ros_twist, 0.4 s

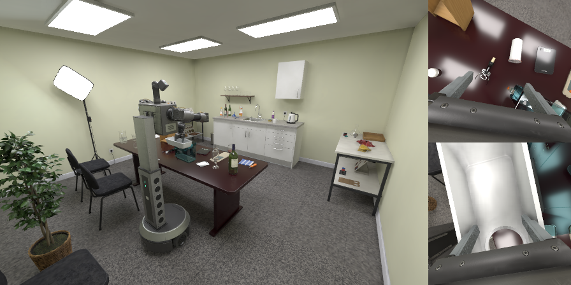R 315 42 1048, 3 32 -95, 100 -9 0, 92. L 557 472 1191, 37 8 -93, 21 -98 0, 110. Base. Camera -958 -1449 1634, 76 58 -29, 61 -79 -1

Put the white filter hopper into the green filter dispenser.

right_twist: {linear: {x: 0.042, y: 0.188, z: 0.067}, angular: {x: 0.02, y: 0.00, z: 0.00}}
right_gripper: {position: 0.095}
left_twist: {linear: {x: 0.000, y: 0.000, z: 0.000}, angular: {x: 0.00, y: 0.00, z: 0.00}}
left_gripper: {position: 0.110}
cmd_vel: {linear: {x: 0.000, y: 0.000}, angular: {z: 0.000}}
